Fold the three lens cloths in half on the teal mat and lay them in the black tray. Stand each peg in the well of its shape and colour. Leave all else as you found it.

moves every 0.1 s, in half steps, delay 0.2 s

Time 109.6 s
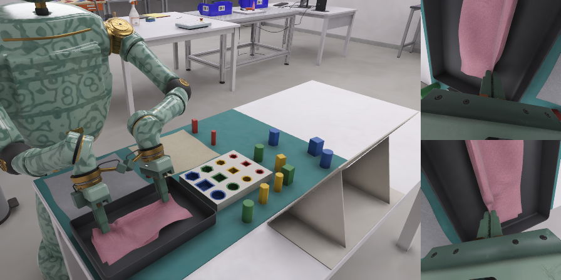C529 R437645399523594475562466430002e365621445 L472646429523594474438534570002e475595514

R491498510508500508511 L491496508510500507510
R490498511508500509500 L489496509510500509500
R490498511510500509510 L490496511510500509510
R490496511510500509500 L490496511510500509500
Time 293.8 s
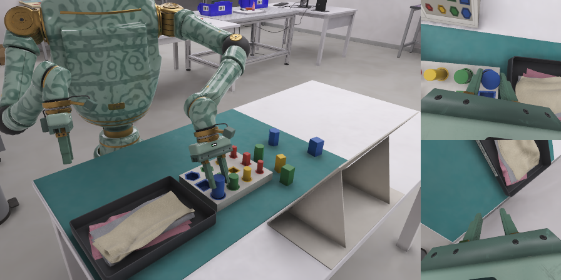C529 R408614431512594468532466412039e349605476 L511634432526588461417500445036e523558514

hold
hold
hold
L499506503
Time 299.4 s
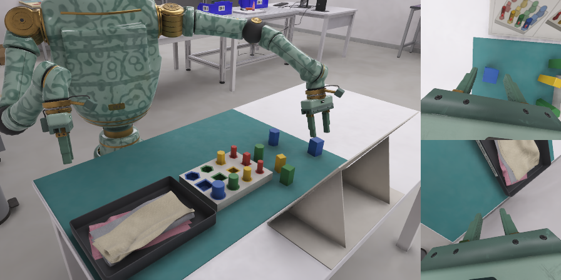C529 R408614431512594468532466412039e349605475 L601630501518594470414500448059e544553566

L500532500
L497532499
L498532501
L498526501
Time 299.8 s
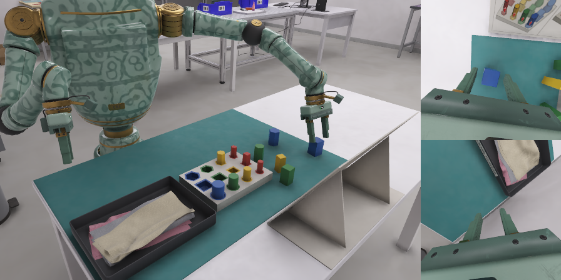C529 R408614431512594468532466412039e349605475 L601636501518594471415500447059e544554563

L501518502
hold
hold
hold
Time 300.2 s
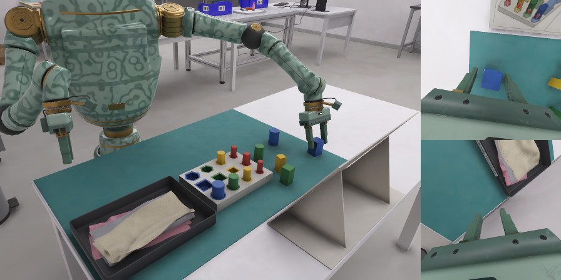C529 R408614431512594468532466412039e349605475 L601641501518594471415500447059e543557561

L500500500500500500460
L500500500500500500460
L498500501500500500460
L499500503500500500490
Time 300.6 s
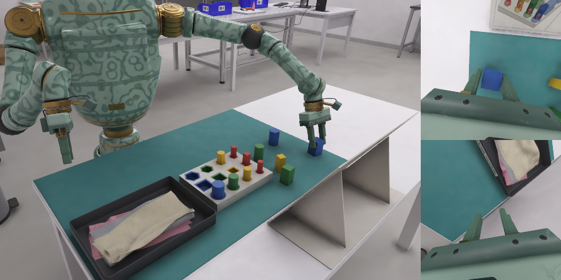C529 R408614431512594468532466412039e349605475 L601641501518594471415500447035e543558561

L499500503500500500490
L499500503500500500490
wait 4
L498484501
L497466499
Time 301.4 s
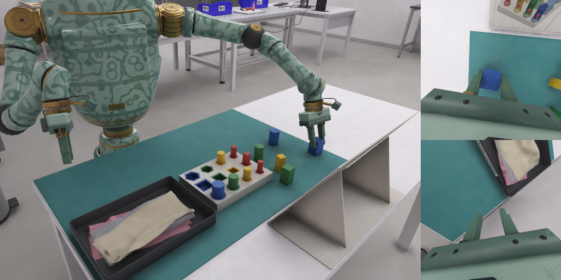C529 R408614431512594468532466412039e349605475 L601641501518594470415500448036e543557561

L488442492500498500500
L477428488
L466422482501496502500
L456430475
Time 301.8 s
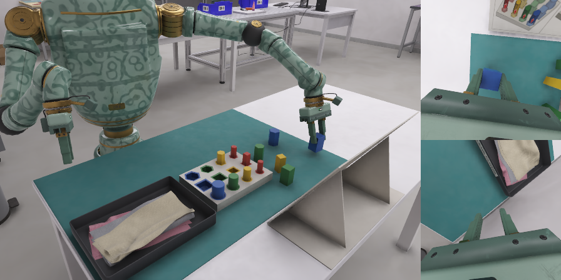C529 R408614431512594468532466412039e349605475 L600635501518594471415500447036e544554564

L441454465500496500500
L425480459
L417494456500498500500
L416496454499496503500
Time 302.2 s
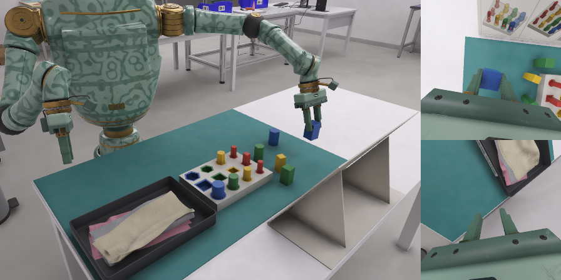C529 R408614432512594468532466412039e349605475 L591621495519594472417500445036e544549570

L416498454
L416498454500498500500e501494471
L416498454500498500500e500494465
L416498454500496500500e499496459
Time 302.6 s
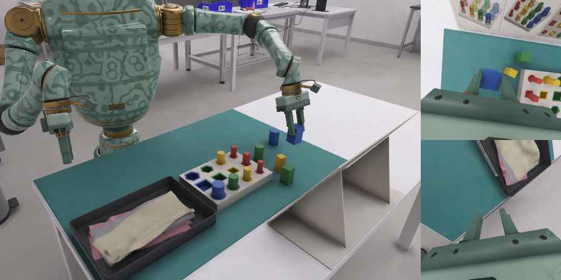C529 R408614431512594468532466412039e349605475 L573621486520594472418500443036e544549568

L416500454501496502500
L416498454
L417498456500498500500
L417498456500496500500
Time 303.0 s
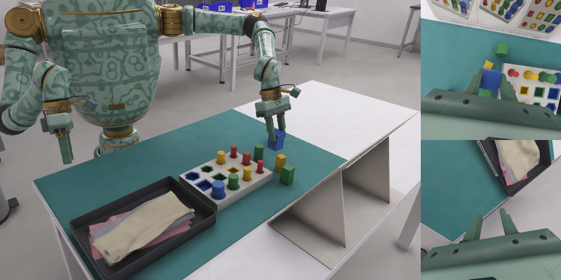C529 R408614432512594468532466412039e349606475 L556621475521594473420500440036e544548559

L416498454
L416500454500498500500
L417500456500496500500
L417498456e476492430
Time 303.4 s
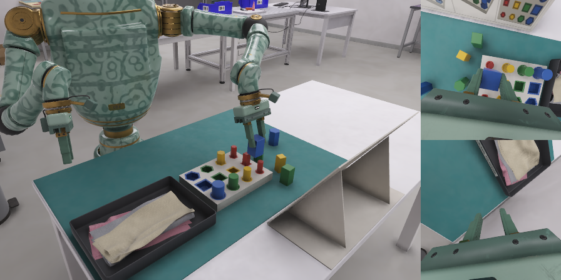C529 R408614431512594468532466412039e349605475 L538621465521594473421500439036e542548547

L417498456498498501500e471494430
L416498454498498501500
L420504457501496502500
L425512459
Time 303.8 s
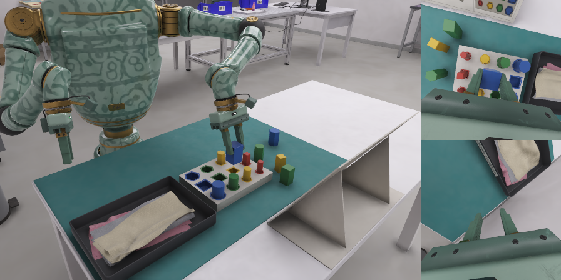C529 R408614431512594468532466412039e349605475 L521621455522594473422500437036e537548533

L437530466500498500500
L451544473497498499500
L469542485
L484530494
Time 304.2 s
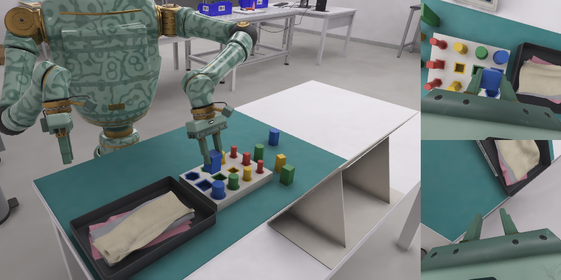C529 R408614431512594468532466412039e349605475 L505624446522594475424500435036e529550519

L495514498
L498504501
hold
hold
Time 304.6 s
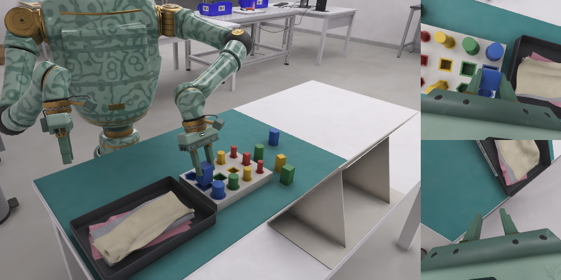C529 R408614431512594468532466412039e349605475 L501631444522594474424500435036e525555515

L500502500
L501506497
L499508498
L500508500
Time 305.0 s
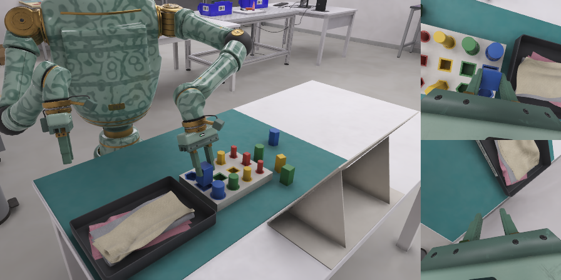C529 R408614431512594468532466412039e349605475 L501632444522594474424500435036e525555515

L501508502
L500506500
L498506501
L498506501
